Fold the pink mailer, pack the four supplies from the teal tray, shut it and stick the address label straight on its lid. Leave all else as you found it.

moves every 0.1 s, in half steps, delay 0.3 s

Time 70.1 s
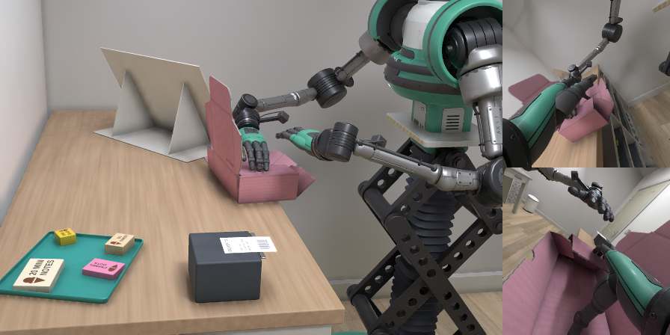C519 R512633613505590457510457410096t514463604i521630606m504631608r487631604l469625583e566595710 L538617586484586549526551418037t570411584i526364605m505354609r483365606l461381589e629605536

Rt501498499 Lt488515496l504500491
L494504504t493505499i500501501m500503500r500500498l502499496
L471522529
Rt501498499 L445544560t496498501i500503501m500503500l501500498
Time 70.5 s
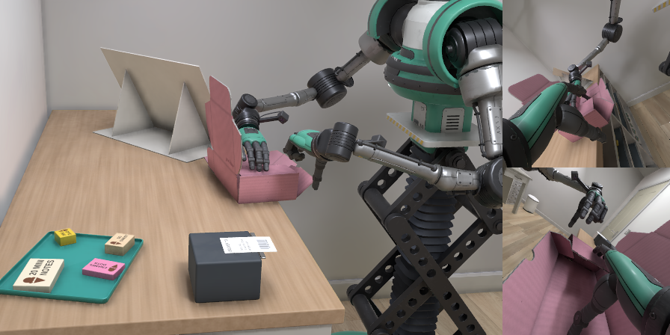C519 R512633613505590457511457410096t514463604i521630607m504631608r487631604l469625583e566595710 L538617586484586549526551418096t522507625i524394624m506391626r490459568l477462563e629605536

L447544560l500500499
L466528540502500501500t500496501i500501500m500501500
Rt501498499 L484512517504500502500t500498501m500501500
L493504508506498502500t501488503i500504501m500506501r500500498l501500499
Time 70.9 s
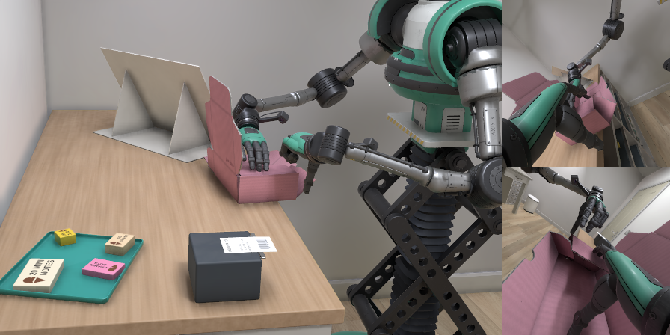C519 R512633613505590457511457411096t514463605i521630607m504630608r487631604l469625583e566595710 L533621591484586549526551418096t515511623i524397625m506395626r490459567l479461560e624607538

L497502503506498502500t500497500i500499499m500504500r500500499l501500500
Rm499497502 L497504503t500497500i500498499m500504500
L494504504504500500500m500503499r500500501
Rt501499499 L493502506506500500500t500499499i500499498m500504499
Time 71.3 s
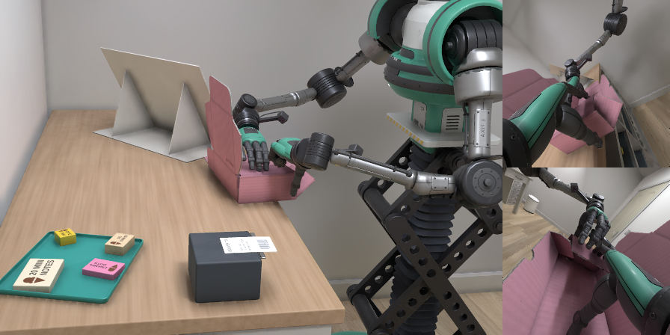C519 R512633613505590457511457411096t515463605i521630607m504630608r487631604l469625583e566595710 L529625597483585551526553419091t515506625i523402627m506397626r490459566l478461559e620609541

L496502505506500502500t500497499i501502498m500504499
L496502505504500502500i500504498m500505500
Rm500496501 L496502505504500502500t500496500i500501499m500505500
L496502505506500500500t500494500i500504500m500506500
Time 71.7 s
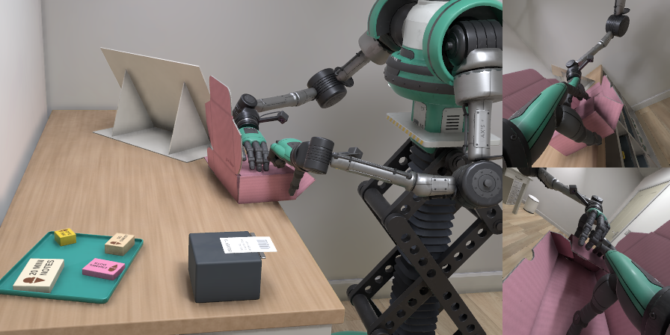C519 R512633613505590457511457411096t515463605i521630607m504631608r487631604l469625583e566595710 L528625598483583554526556421084t515503625i523404627m506403625r490460566l479461559e620609543

Rt501499499 L496504505506500500500i500503500m500502500
Ri500499501m500497502 Lt501484500i500509500m500507500r500500498l500500498
L496506505496500498500t500497500i500503500m500504500r500501500l500500501
L496506505488500497500t500495500m500502500r500501500l500500501
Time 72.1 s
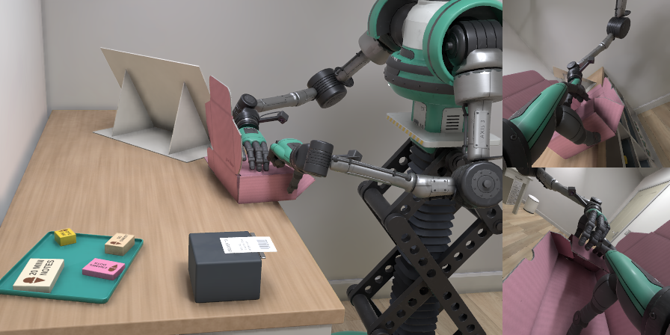C519 R512633613505590457511457411096t515463605i521630607m504630608r487631604l469625583e566595710 L528625599481581556525559423075t515498624i523407625m506409625r490460566l479461559e621610544

L496506505483500495500t500495500i500500501m501500500r500500499l500499500
L496508505479500494500t500492500i500503500m500503500r500499498l500499498
Ri500498500 L497508503484500496500t500492500i500504500
Rm500498502 L497506503493500497500r500500498
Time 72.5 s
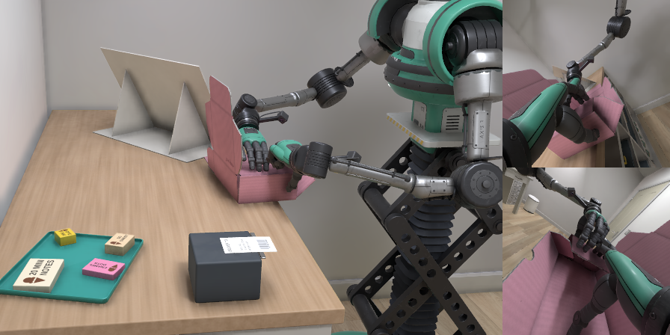C519 R512633613505590457511457411096t515463605i521630607m504630608r487631604l469625583e566595710 L528626600482582555525557422064t515492624i523413625m506414625r490460566l479461560e620610544

Lt500493500i500503500m500504500l501500499
Ri499500500m500499501 Lr500500499
Ri500501500
Lr500499499l500500499
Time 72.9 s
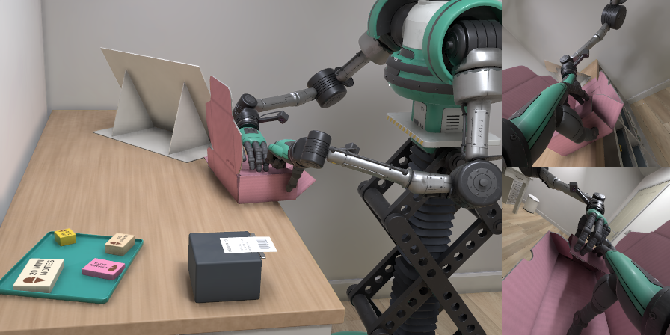C519 R512633613505590457511457410096t515463605i521628607m504629609r487631604l469625583e566595710 L528627600485588546527548417059t515489624i523415626m506415625r490460564l478460558e618609542

R504522502 L502498494514502503500t500497500i500501500m500502500r500500499e514506514
R504522502493500497500m500499501 L515488480540502512500t500499500i500499500m500500499r500501500l500500501
Rm500499501 L527484472555498518500t500501500m500498500r500500501l500500501
L534486475549492518500t500502500r500500501
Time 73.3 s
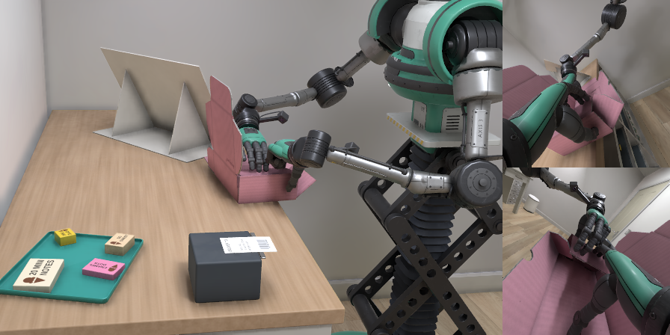C519 R512633613505590457511457410096t515463605i521629607m504630609r487631604l469625583e566595710 L528627600485588546527548417058t515489624i524416626m506415625r490460563l479460557e618609542

R504522502493500497500t502499500 L541494489533486514500t500504500r500500502l500500501
R504522502 L553500502524480510500i500499500m500499500
Rm500498501 L563504511520474508500t500503500m500499500r500500502l500500501
L566506512519472508500i500499500e610476554
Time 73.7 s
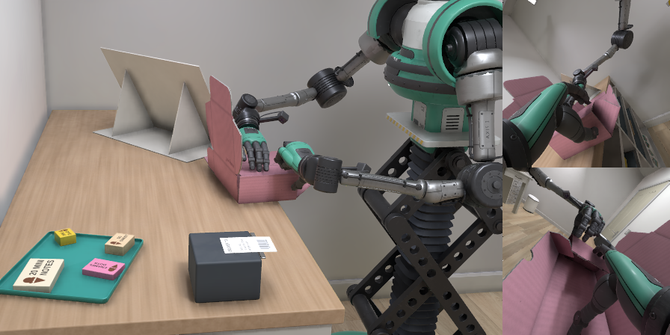C519 R512633613505590457511457410096t514463605i521630607m504631608r487631604l469625583e566595710 L531624597478572566522570432058t515489624i524415626m506415625r490460563l479460557e628611548

R504522502491500496500 L560506512517472507500t500502500i500499500m500499500l500501501e598466536
R503518503486500497500 L547506513515476506500i500499500m500499500r500500501e580464522
R504516506483500495500 L527506520510472506500e563468526
R504514506481500494500t501500499 L502508533508462506500e551472538
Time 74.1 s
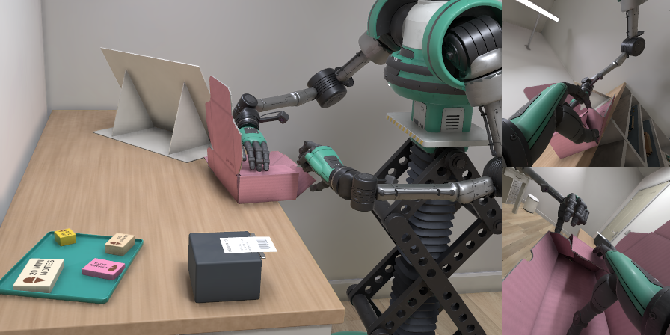C519 R512633613505590457511457410096t514463605i521630607m504631608r487631604l469625583e566595710 L542623597462558572526582448063t515492624i524414626m506414625r490460565l478460558e647609559

R502516505483500495500 L483508543507462505500e533482535
R503518503 L471506551504476502500l501500500e505498509
R503520503489500495500 L467502543500490500500e486508481
R502520501 L470492520e481510468
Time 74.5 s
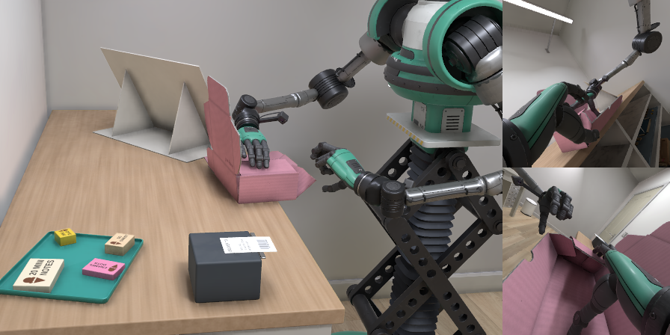C519 R512632614505588453511452413096t514463605i521630607m504631608r487631604l469625583e567596711 L550624601442548566532588463065t514493624i524413626m506413625r490460566l478461559e662602564

Rt503499500 L474484500t500499500e483506467
Rt504500500 L474482494497500497500
L472484495496500494500m500501500
Rm500498500 L470486494494500493500t500492500i500502500m500504500r500500499l500500499
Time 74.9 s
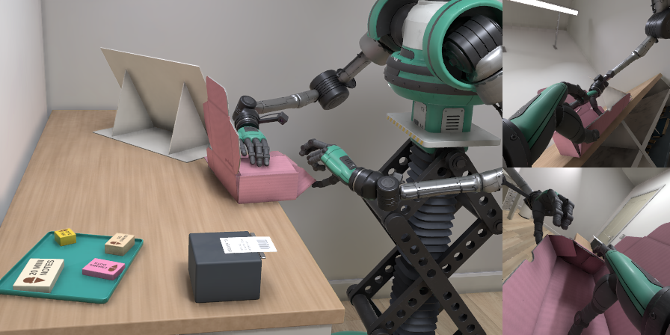C519 R512631614506587450510450414096t513463605i521629607m504630608r487631604l469625583e568596711 L544624608435547559535588468065t515494624i524413626m506413625r490460566l479461559e661602563

L469492492493500495500t500486500i500506500m500507500r500500497l500500498
Rt504500500 L467496491495500496500t500478498i499510500m500510499l500500497
L466498493496500494500t499501500i500501500m500499500r500500501l500500501
Rm500498501 L467500495496500494500t498506500i500497500
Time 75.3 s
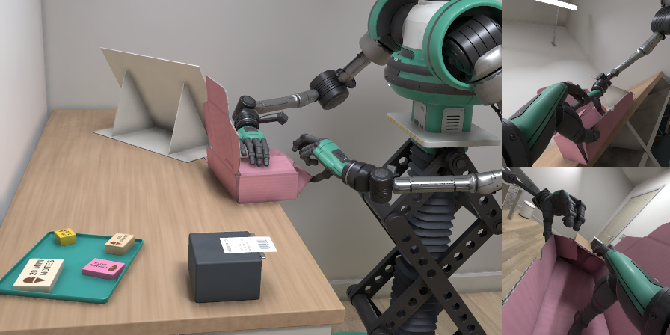C519 R512631614506587450510450414096t514463605i521629607m504630608r487631604l469625583e568596711 L539621607436550558537586466064t516493624i524413626m506414625r490460566l479461559e657604557

Rt504500500 L472500495495500496500t498510500l500500502
Rt505500500 Lt496507499l500500501
Lt495506499
L494504498t494505499
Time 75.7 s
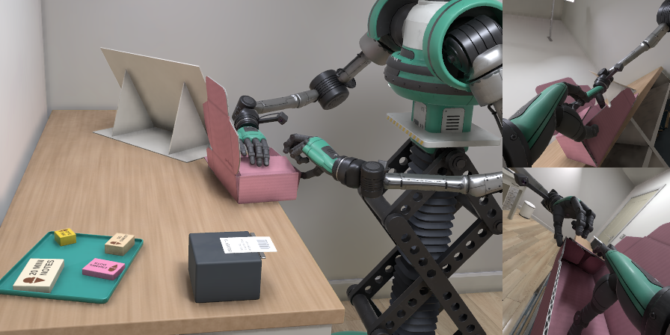C519 R512631614506587451510450414096t514463605i521629607m504630608r487631604l469625583e567596711 L533620605438554557540584464054t518487625i523418626m506418625r490460565l479461559e651605551

Lt493504500
Rm500499502
Rt505500500 Lt492503500
Lt491502500
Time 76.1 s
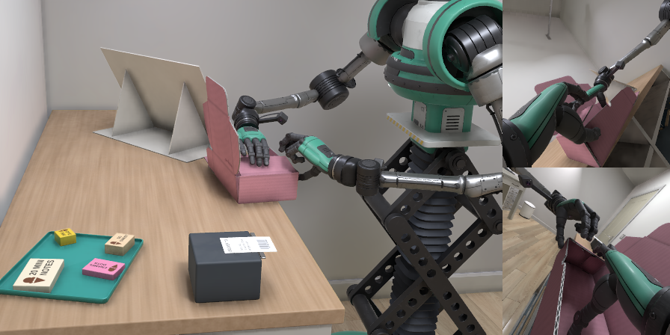C519 R512631614506587450511450414096t514463605i521629607m504630608r487631604l469625583e567596710 L532620605439556556541583463061t518492624i523416626m506416625r490460566l479461560e649605549

Le502506520
Lt491501499e506512548
Rt506500500 L494502498t491501499e509516573
Rm500498500 Le505516582
Lt491500499e502512585
Le497510587
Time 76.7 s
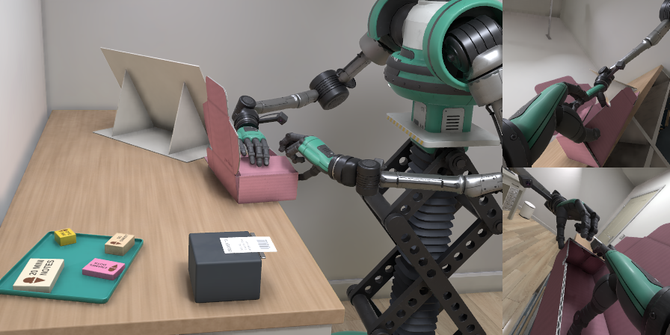C519 R512631614506587450511450414096t514463605i521629607m504631609r487631604l469625583e567596710 L532620605439556556541583463061t517492625i523416626m506416625r490460566l479461560e650606553

L496502498t492499499e492506588
Rm501498501 Le492504562
Lt493498499
Lt493498500
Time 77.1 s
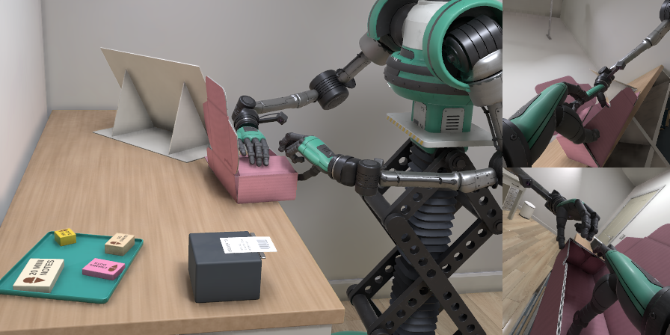C519 R512631614506587450511450414096t515463605i521629607m504630608r487631604l469625583e567596710 L532620605439556556541583463062t515493624i523416626m506416625r490460566l479461560e651609570

Lt494497500
hold
hold
R507528499501500498500 L500500500t494497499
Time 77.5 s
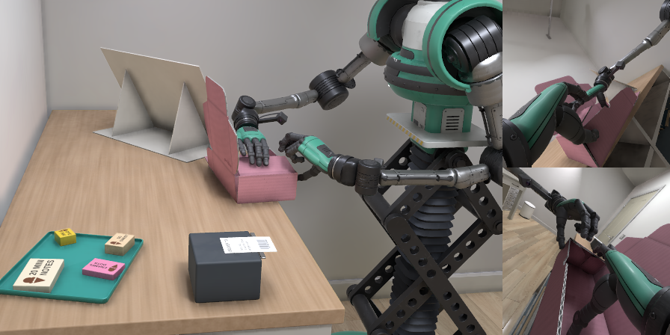C519 R512631614506587450511450414096t515463605i521629607m504630608r487631604l469625583e567597710 L532621605439556556542583463062t514493624i523416626m506416625r490460566l479461560e650609577

R507532494510500497500m501498501 L502498501e505496489
R506532496507500499500 L502498501t495496499e505496487
L500500500498498499500t495498500i500498500m500498500e508496486
L505504498488484487500t496497500e531486465
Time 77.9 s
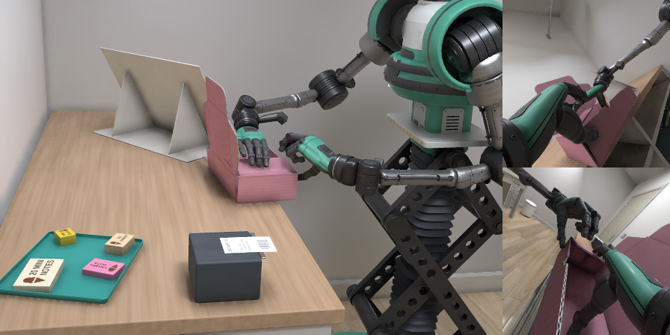C519 R512632613505588453511453412096t515463605i521630607m504630608r487631604l469625583e567596710 L532620605439556556542583463061t513492624i523416626m506416625r490460566l479461560e651609577

L510506496478472474500t497499500i500497499m500497500e547474439
Rt504500500 L512504481476484473500t497501500i500498500e525480413
Ri500500501 L506502470480508479500t502504500i500498500m500498500e486494403
Rm501498502 L495508465484528481500t504505500i500497500m500498500e452506405
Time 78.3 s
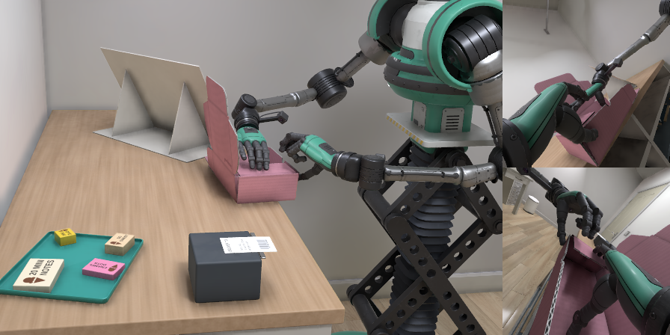C519 R512632613505590456512456411096t515463605i521630607m504630607r487631604l469625583e566595710 L533621605439562549549578462061t512491624i523414626m506414625r490460566l479461560e653608573

L486510471487536484500t505504500i500498500m500498500e431510416
L478510480489548489500t503503500i500498500m500497500e407514421
L471510490492560494500t501502500i500498500e384514429
Rm501498502 L465508496495566496500t500503500i500498500m500498500
